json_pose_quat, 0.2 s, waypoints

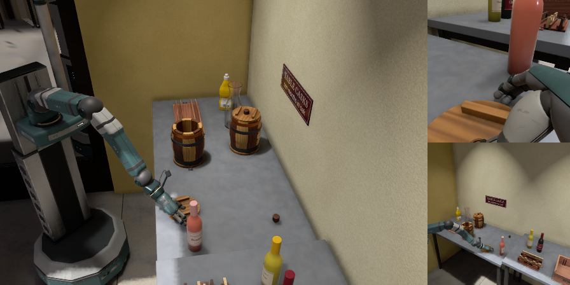R 806 128 19, 34 52 -78, 85 -53 2, 69, tips 16 5 124, 24 89 125, 7 89 125. Base. Camera 1565 -633 1169, -50 64 -58, 78 62 1
{"arm": {"position": [0.806, 0.128, 0.019], "rotation": [0.151, -0.823, -0.462, -0.294], "gripper": 0.069, "thumb": [0.016, 0.005, 0.124], "index": [0.024, 0.089, 0.125], "middle": [0.007, 0.089, 0.125]}, "base": [0.000, 0.000, 0.000]}

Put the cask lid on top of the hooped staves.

{"arm": {"position": [0.805, 0.128, 0.019], "rotation": [0.152, -0.822, -0.463, -0.294], "gripper": 0.061, "thumb": [0.015, 0.012, 0.124], "index": [0.024, 0.083, 0.125], "middle": [0.007, 0.084, 0.125]}}
